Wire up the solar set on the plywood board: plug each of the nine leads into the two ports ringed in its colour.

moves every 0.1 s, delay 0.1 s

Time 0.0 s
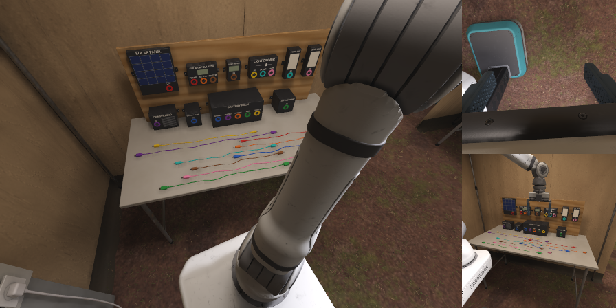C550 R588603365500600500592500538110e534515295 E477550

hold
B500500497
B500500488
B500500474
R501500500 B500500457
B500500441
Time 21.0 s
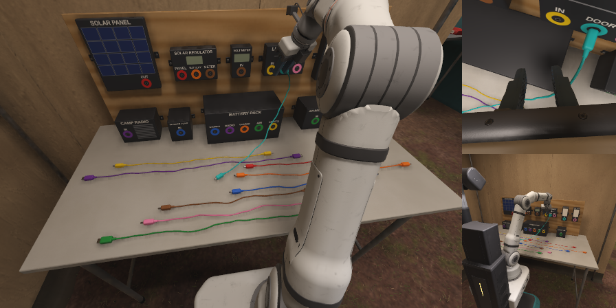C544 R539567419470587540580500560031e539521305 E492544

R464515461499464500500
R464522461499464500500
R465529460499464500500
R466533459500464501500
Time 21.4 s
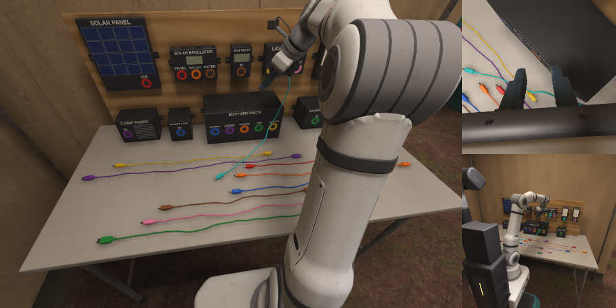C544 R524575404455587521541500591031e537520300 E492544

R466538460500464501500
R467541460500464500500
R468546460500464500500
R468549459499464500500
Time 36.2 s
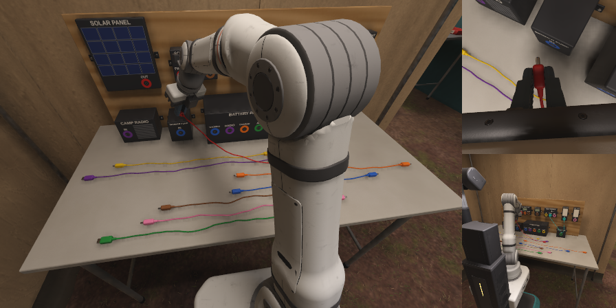C544 R448588402464586536584513553013e515521300 E492544

R445479522499527503500
R445479521499527503500
R450482519500525503500
R460485516500521503500
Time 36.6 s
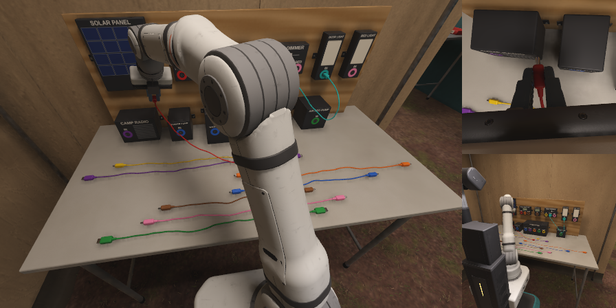C544 R429581409475586545596516524013e501529309 E492544

R477491509500512502500
R491496504500505501500
R500498500
hold
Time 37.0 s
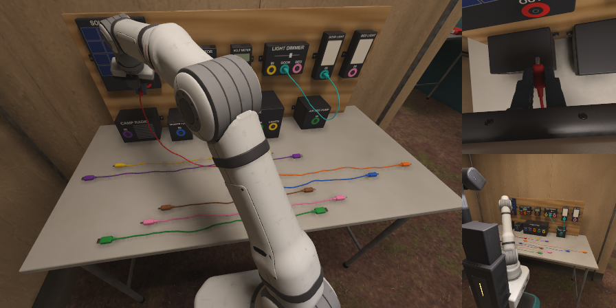C544 R423578411478585547598518513013e495532312 E492544

hold
R499501512
R498502523
R497505530
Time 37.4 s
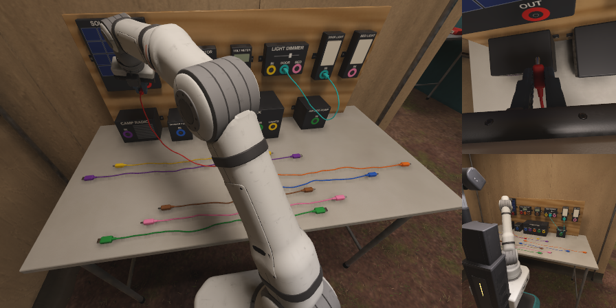C544 R422579416479585547598517513013e493535316 E492544

R497503527
R497500523
R497500520
R498500516
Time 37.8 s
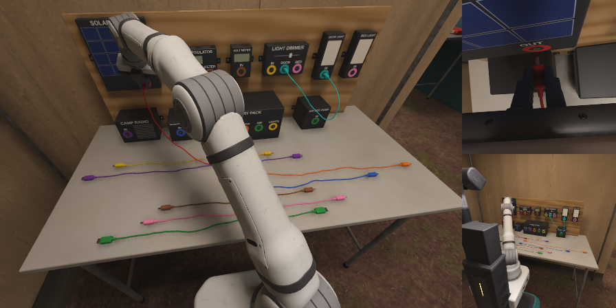C544 R421580425479586547598517513013e489543324 E492544

R498499514
R498499514
R498499516
R499499513
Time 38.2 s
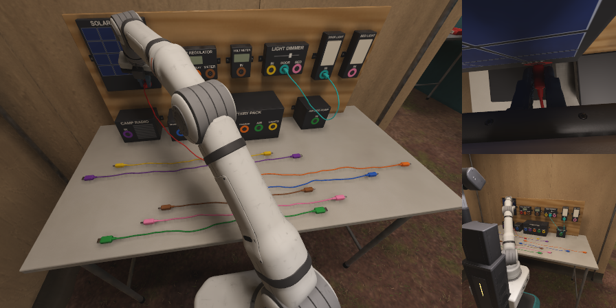C544 R421580429479587545598517513013e487549330 E492544

hold
hold
R500500505
R501501499
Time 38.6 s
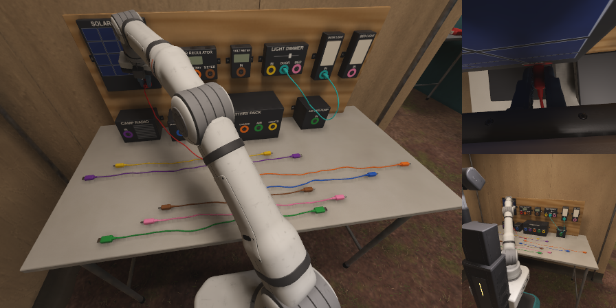C544 R421580429479587545598517513013e487549330 E492544

R501501498
R501501498
hold
R501501498
hold
R501501498499500499515
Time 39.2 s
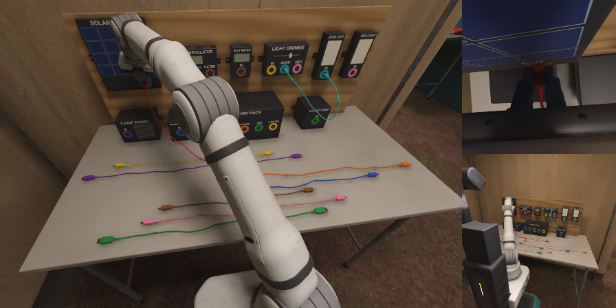C544 R421580428478585548598518513013e489545327 E492544

hold
hold
R500500499500500500500
R502494494
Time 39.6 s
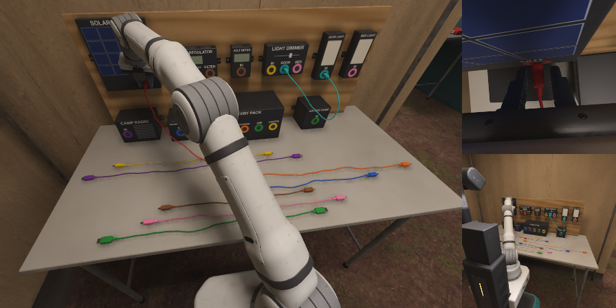C544 R421580428479585547598517513028e488546327 E492544

R506485484500501500500
R516481476500507500500
R528486475500517499500
R538497478500526497503
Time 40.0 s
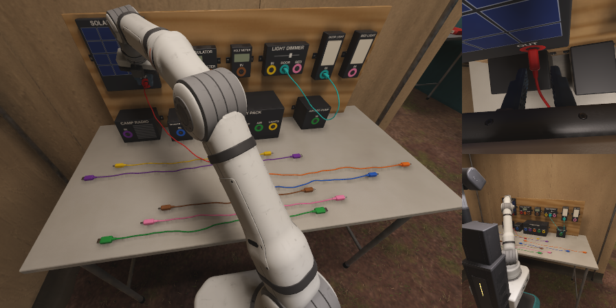C544 R427575421484585549599517503028e493537319 E492544

R543506480500531496500
R546513481499534496500
R548516482499536497500
R547518482499535497500
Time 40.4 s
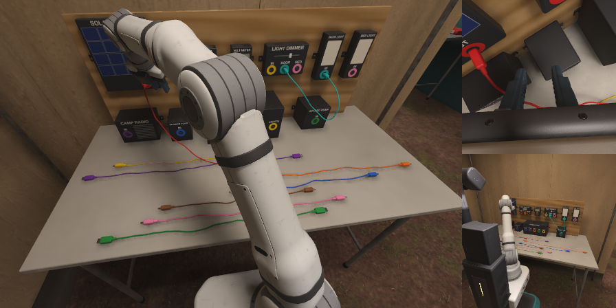C544 R445579413511586550590513459031e497531311 E492544

R544518482499533497500
R539517483498529497500
R533515485498525498500
R532516485498525498500
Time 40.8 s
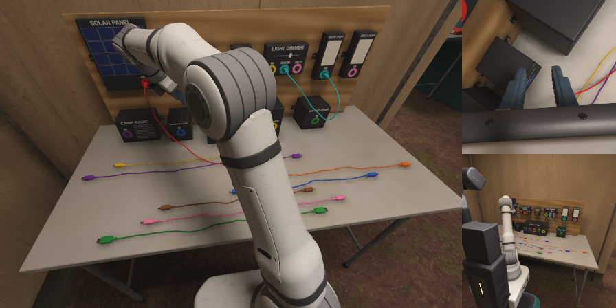C544 R461586406532586539566509426031e499529310 E492544

R536518483497528498500
R540522480497532498500
R543525478497534499500
R543527477497535499500
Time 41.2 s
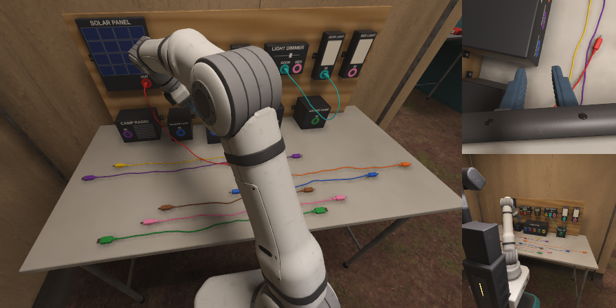C544 R476595398546587519530505405031e502529311 E492544

R543528477497535499500
R539528479497533499500
R532525482497528500500
R522518488498519500500
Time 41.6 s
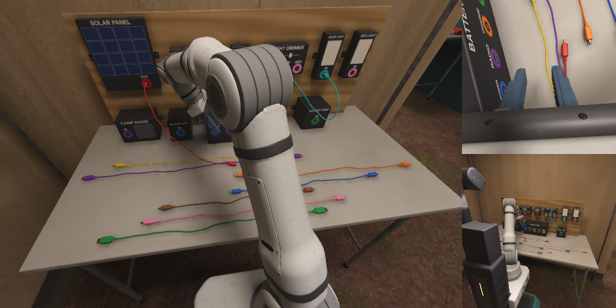C544 R492606390550587493485501401031e506530315 E492544

R510509494499509500500
hold
hold
hold
R504511493500497500500
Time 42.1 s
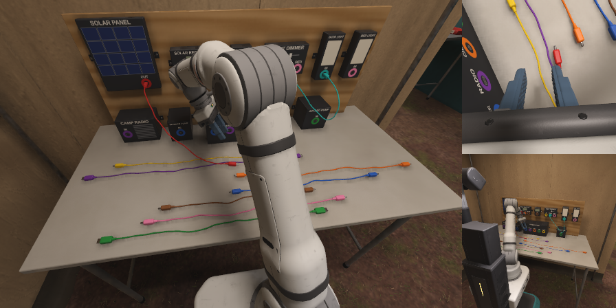C544 R494608388549587489477500403031e507530316 E492544

R508523486500495500500
R510531482500494500500
R510533482500493500500
R510533483500493500500
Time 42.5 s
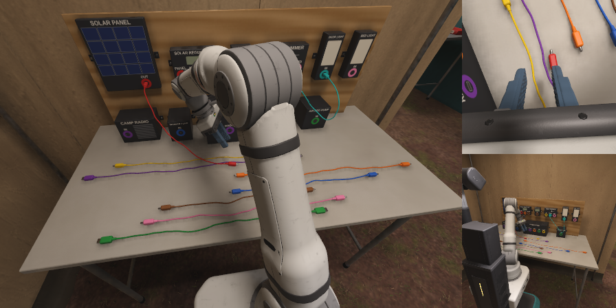C544 R497618383550586492483500401031e508528313 E492544

R509530484500494500500
R506524490
R505518494
R504515498
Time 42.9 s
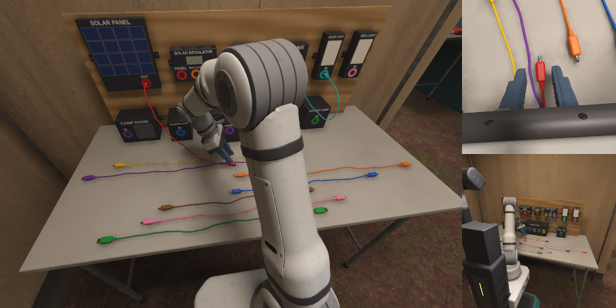C544 R501629378550586495490500400031e508528312 E492544

R503513499
R502508500
R501503500
R500500500500499501500
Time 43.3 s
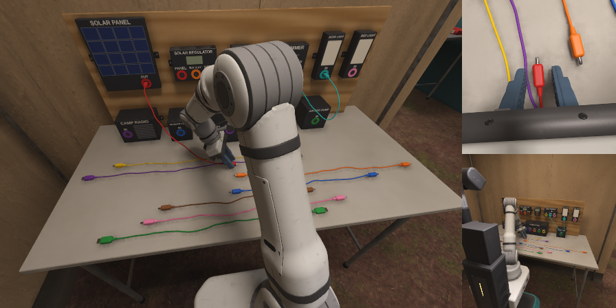C544 R502633377550586495490500401031e508528313 E492544

R500500500500499501469
R500499500500500500500
hold
hold
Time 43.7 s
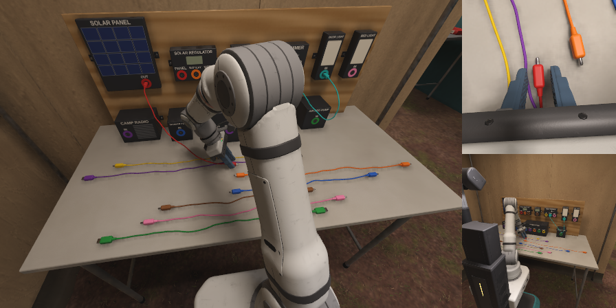C544 R502633377550587495490500400019e508528313 E492544

hold
hold
hold
hold
R499486500500499500500
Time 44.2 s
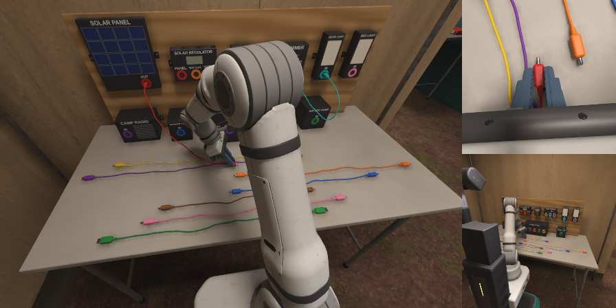C544 R502633377550587495490500400013e508528313 E492544

R498470502500497500500
R492459508500490500500
R485457515500481500500
R478458521500473500500
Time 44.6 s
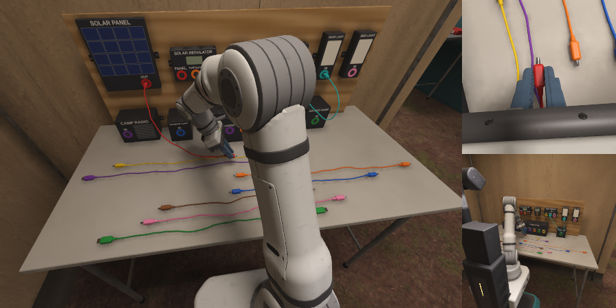C544 R499619380550587502504500400013e510525307 E492544

R474458524500468500500
R471460526500466500500
R470461526500465500500
R470463525500465500500
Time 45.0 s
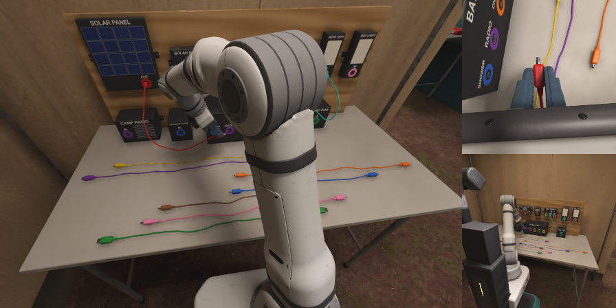C544 R487603390544587524548500412013e510523302 E492544

R470464525500465500500
R470466525500465501500
R469467525500465501500
R469468524500465500500
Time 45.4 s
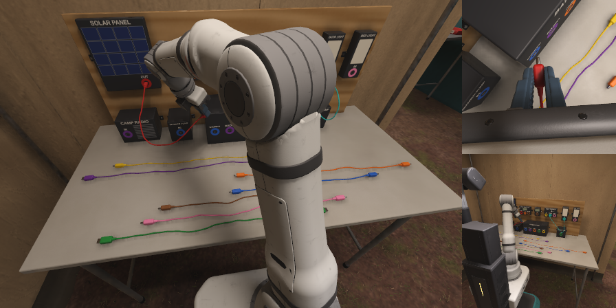C544 R475589400527587542584500445013e511522300 E492544

R468470524500465500500
R469471523500464500500
R469472522500465501500
R473475519500470501500
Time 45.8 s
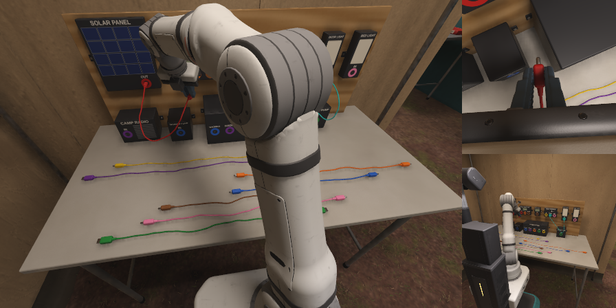C544 R463577410505587549600500491013e510523302 E492544

R478480515501477500500
R488489508501486500500
hold
hold
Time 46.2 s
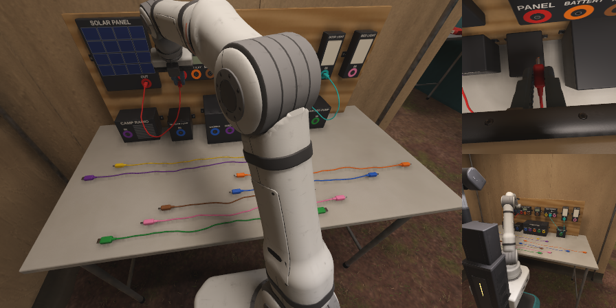C544 R457571414493586550599500514013e509524305 E492544

hold
hold
R500500510
R499500521
R499502527
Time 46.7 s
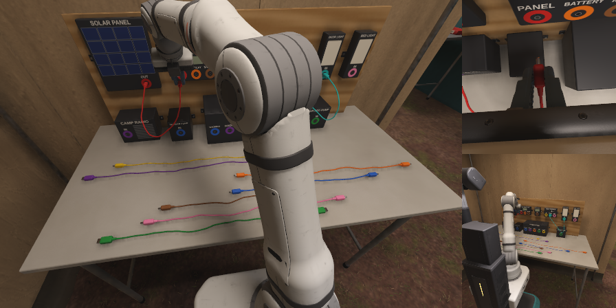C544 R457571416493586550599500513013e508526309 E492544

R498501524
R498499519500500500500
R498500517
R498500514
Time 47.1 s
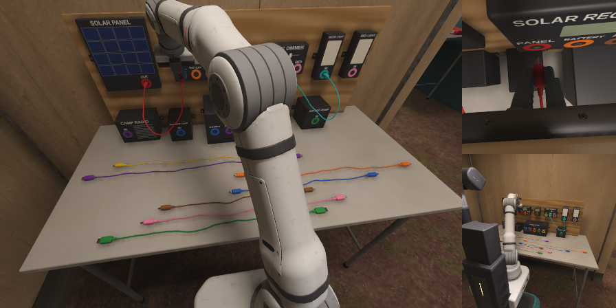C544 R456571425493587549599500514013e505531316 E492544

R498499512
R499501514
R498501515
hold
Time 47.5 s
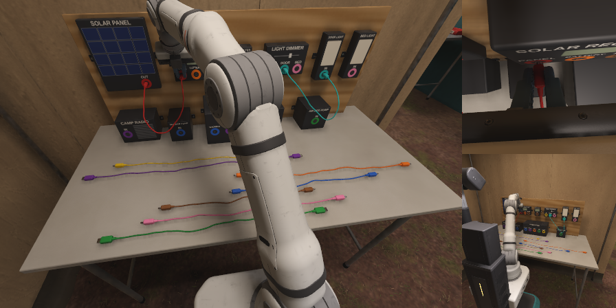C544 R456571429494587548599500514013e503534321 E492544

R499501512
hold
hold
R500501505
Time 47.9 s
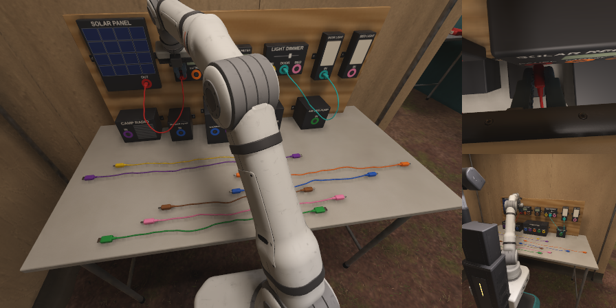C544 R456571430494588547599500514013e503534322 E492544

R500501499
R500501498
R500501498
hold
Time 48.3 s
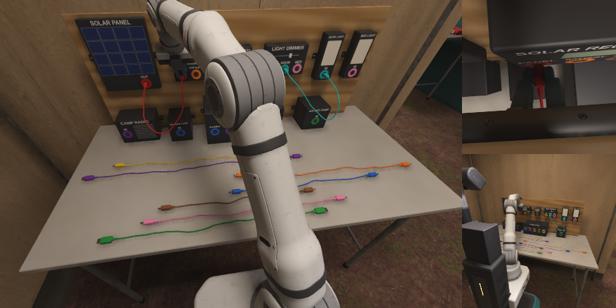C544 R456571429493586550599500513013e504532318 E492544

hold
R500501498499500500515
hold
hold
hold
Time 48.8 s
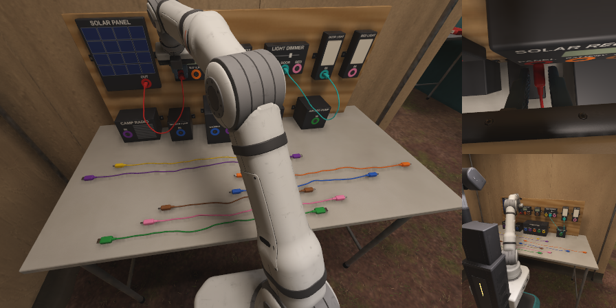C544 R456572428493587549599500513028e504532318 E492544

hold
hold
R502494494
R504486484500501500500
R513481476501506500505
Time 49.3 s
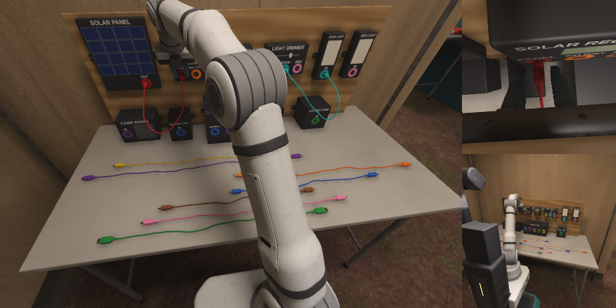C544 R456569426493587549599500513028e505530316 E492544

R526486474500514500500
R540495477500523500500
R550502479500530500500
R554509480500533499500
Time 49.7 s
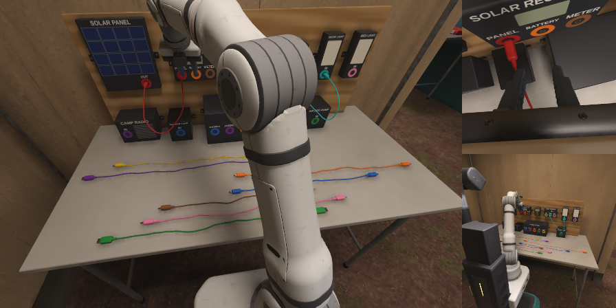C544 R473567415510586550598501479033e511524306 E492544

R555515480499534499500
R555524480499534499500
R555532479500534500500
R553540479500533500500
